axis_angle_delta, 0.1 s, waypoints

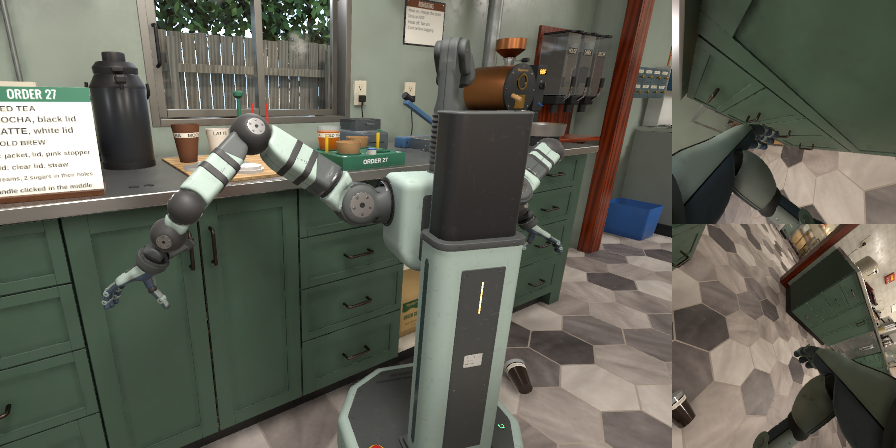R 327 -581 582, -11 3 -99, -26 -96 0, 81, tips 13 -31 88, 18 110 90, 3 111 91, -11 111 88. L 29 720 691, 1 0 -100, -35 -94 0, 81, tips 13 22 97, 18 -100 98, 3 -101 99, -11 -101 95. Base. Camera -830 489 1131, 92 -23 -30, -24 -97 1

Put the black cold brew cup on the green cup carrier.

right position: 0.0 0.0 -1.0; thumb: 0.0 0.0 0.0; index: 0.0 0.0 0.0; middle: 0.0 0.0 0.0; ring: 0.0 0.0 0.0
left position: 0.0 0.0 -0.9; rotation: 0.63 0.44 -0.64 0.4; thumb: 0.0 0.0 0.0; index: 0.0 0.0 0.0; middle: 0.0 0.0 0.0; ring: 0.0 0.1 0.1
base: 0.0 0.0 0.0
